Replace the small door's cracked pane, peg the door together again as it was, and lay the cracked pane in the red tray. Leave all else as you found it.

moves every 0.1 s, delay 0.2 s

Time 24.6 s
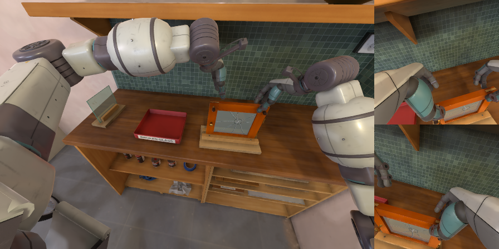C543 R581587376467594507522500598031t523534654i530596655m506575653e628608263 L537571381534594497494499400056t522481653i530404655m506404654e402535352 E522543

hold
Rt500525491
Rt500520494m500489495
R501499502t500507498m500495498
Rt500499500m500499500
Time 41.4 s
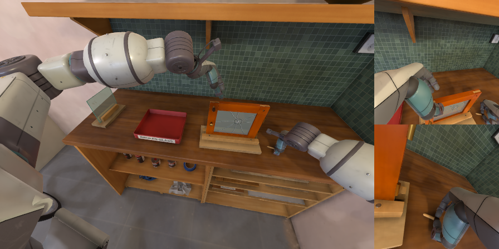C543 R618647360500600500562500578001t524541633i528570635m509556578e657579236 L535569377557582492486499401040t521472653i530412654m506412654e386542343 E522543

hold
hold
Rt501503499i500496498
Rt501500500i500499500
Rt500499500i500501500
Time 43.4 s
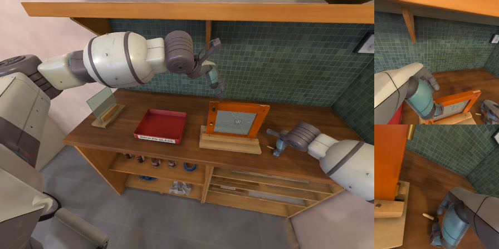C543 R618646360500600500562500578015t524533633i526582636m508554592e657579236 L535569377557582492486499401040t521472653i530412654m506412654e386542343 E522543

R500479500
R500480500
R500485500
R501490500
R501495500
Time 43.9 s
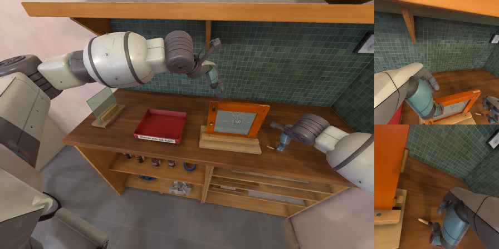C543 R618636360500600500562500578015t524533633i526582636m508554592e658576236 L535569377557582492486499401040t521472653i530412654m506412654e386542343 E522543

hold
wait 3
R500499500
hold
R500499501
Re501496500
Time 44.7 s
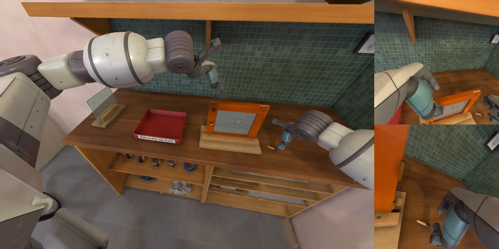C543 R619633360500600500562500578015t524533633i526582636m508554592e658575236 L535569377557582492486499401040t521472653i530412654m506412654e386542343 E522543

hold
hold
R500501499 Lt500501501i500498501m500501500
Lt500510502i499488503m500510495
Lt500524502i496473502m501529472
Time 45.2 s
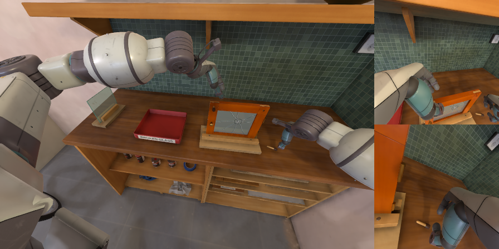C543 R619633360500600500562500578015t524533633i526582636m508554592e658574237 L535569377557582491486499401040t521472653i530412654m506412654e386542343 E522543

Lt500534500i493469499m502529454
Lt500530497i493473496m502517455
Li496486496m501506473
Lm501503489
Lm500501493
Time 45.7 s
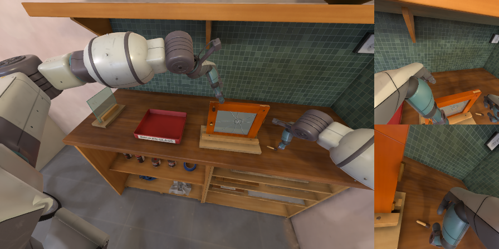C543 R619633360500600500562500578015t524533633i526582636m508554592e658574237 L535569377557582492486499401076t521507654i523376655m508444608e386542343 E522543

Lm500500495
Rt500500501i500502502m500500501
Rt501492510i499511512m499501514
Rt500476519i500529519m498512538
Rt499464517i502538514m498547555
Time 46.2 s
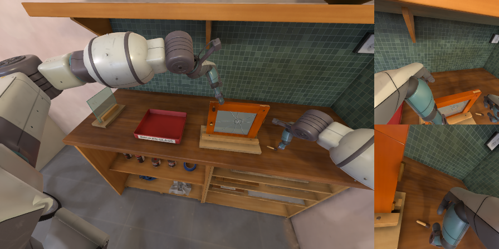C543 R619633360500600500562500578015t524533634i526583636m508554593e658574237 L535569377557582492486499401083t521513652i522373654m508446593e386542343 E522543

Rt500463507i505531504m498571543
Rt497477500i505513500m500551521
Ri503505499m500528502
Ri501502499m500512499
Ri500503499
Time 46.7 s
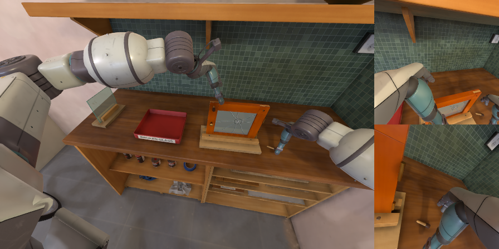C543 R619633360500600500562500578116t523487652i530627654m506620656e658574237 L535569377557582492486499401083t521513652i522373654m508446593e386542343 E522543

Rt500505501i500499500m500498500 Lt500494501i500502500
R500496500501499501500t500509501i500497500m500491500 L499500500499499500500t500491501i499505501
R500491499t500511501i500493500m500489500 L498500499498498500500t500489501i500507501
R501482498501498502500t500510500i500494499m500489500 L496500499496496499500t500490500i500506499
R502475498501497504500t500510500i500495498m500490500 L493501499493494499500t500490500i500505498
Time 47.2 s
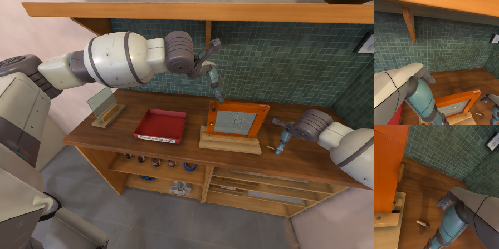C543 R619632360500600500562500579111t522492653i530623656m506624654e659573236 L535569377557582491487499401075t521508653i522379655m508446593e386542343 E522543

R503465498502495505500t500510500i500495499m500489500 L490501498490493498500t500490500
R504458498503494506500t500511500i500493500m500489500 L489501497489491498500t500490499i500504499
R504452497503494507500t500511500i500491500m500489500e508479486 L487501497488490498500t501490495i500507500
R504451496503494507500t500510500i500489500m500495500e508478486 L487501497487489498500t502489487i500510496
R504450497503494507500t500503500i500489500m500495500e506480488 L486501498486489498500t502489482i501510490
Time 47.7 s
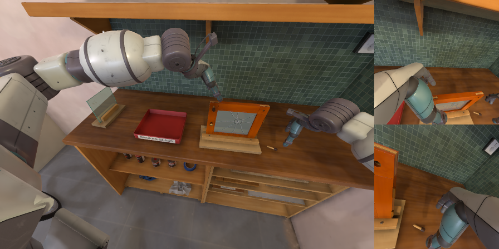C543 R620617359493600503556501583080t522509653i530612655m506606654e662568231 L531570376561578487498485401053t521491653i522389654m508446593e384542342 E522543

R503452498503494508500t500502500i500495500e505484490 L487501498486489498500i502509485
R499453500503494508500t500502500i500495500e503486494 L487501497487489498500t501494493i503508486
R494460502502494507500t500507500i500495500m500498500e502489500 L487503497486490498500t500493498i502509491
R485464508503493507500t500499500i500499500m500499500 L487501497486490498500i501509496
R478470512503493507500t499500500i501500500 L486502497486489498500t500500499i500503499
